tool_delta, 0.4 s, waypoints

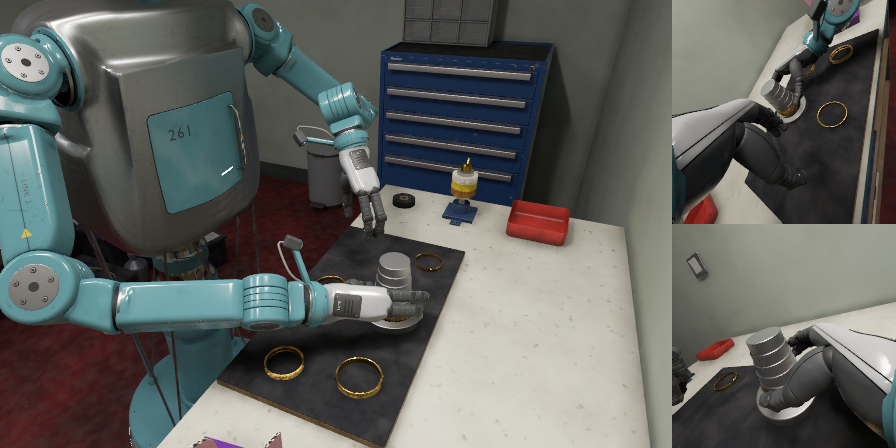R 81 483 600, 50 46 74, 86 -11 -50, 77, tips 16 6 125, 22 104 124, 4 92 125. L 37 438 755, 0 100 0, -44 0 90, 70, tips 15 -4 124, 21 -89 125, 4 -90 125. Base. Camera 541, -1 50 86, 100 2 0

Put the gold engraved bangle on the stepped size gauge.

R575512455509464494501t499496500i499490501m500500500 L500500500500500500501t500500500i500500500m500500500 B500500500
